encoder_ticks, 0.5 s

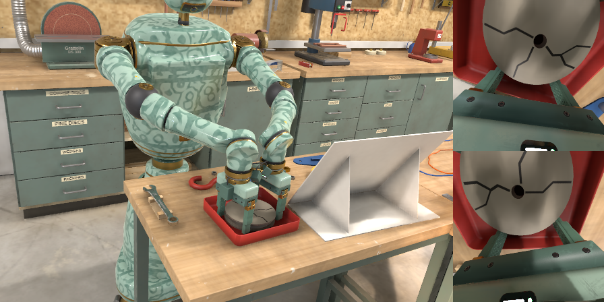R joints 90 8 -96 49 114 -93 -30, 624 -95 22, 1 -1 -100, 99 16 1, 89. L joints 84 -1 -83 45 105 -101 -5, 604 29 18, -1 1 -100, -99 -15 1, 89. Torso joints 273. Base. Camera 1382 -643 622, -76 51 -40, 52 85 8
3074,2141,950,2606,3347,994,1711,89,3006,2042,1099,2555,3246,899,1994,89,273,0,0,2048

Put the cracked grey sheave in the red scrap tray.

3067,2137,956,2600,3347,1003,1703,88,3002,2035,1100,2547,3237,914,1994,88,273,0,0,2048
